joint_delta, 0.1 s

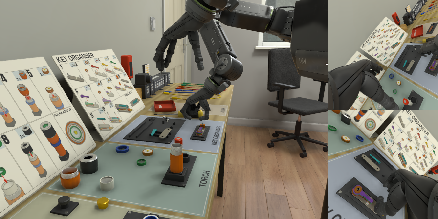R joints 107 21 -134 123 52 -74 137, 453 -106 36, 0 0 -100, 91 -41 0, 15, tips 14 20 90, 14 58 91, 6 37 62, -8 33 55, -17 33 50. L joints -56 140 61 103 105 -43 15, 540 93 242, 0 0 -100, -72 70 0, 81, tips 13 10 103, 18 -89 104, 3 -90 105, -11 -90 102, -24 -88 86. Torso joints 676. Base. Camera 661 693 307, -12 -95 -27, -99 13 -1

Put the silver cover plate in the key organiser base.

R487458520349555561402501t500500500i500500500m500500499r500500499l500500500 B500500500
